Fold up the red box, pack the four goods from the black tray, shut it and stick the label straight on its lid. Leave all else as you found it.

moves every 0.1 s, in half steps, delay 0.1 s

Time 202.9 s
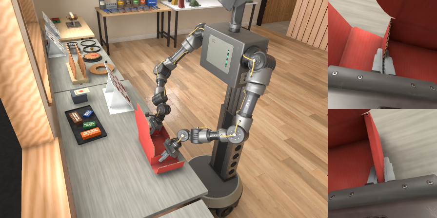C535 R480775565454587482464500593009e501691641 L500772505435572474463500593002e601706491

R496544502500500504506
hold
R494506498500500498500 L494506498500500498500
hold
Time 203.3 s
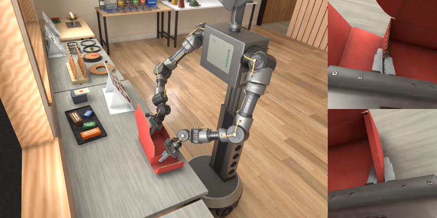C535 R480776565455588483464500593009e501691640 L500772505435572474462500593002e601706491

L494506496500500500500
R496504498
hold
R496506498500502504490 L498504500500500502514
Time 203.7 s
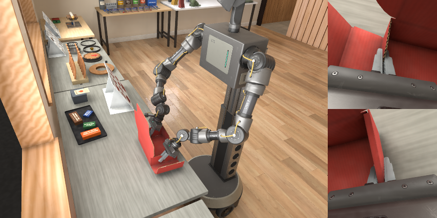C535 R480776565457589483463500593009e501691641 L500772504436572474462500593002e601706491

R496512500498502508500 L498504500500500502511
R496522500496502512500 L500502500
R496524502496502512500 L510480504
L522452509
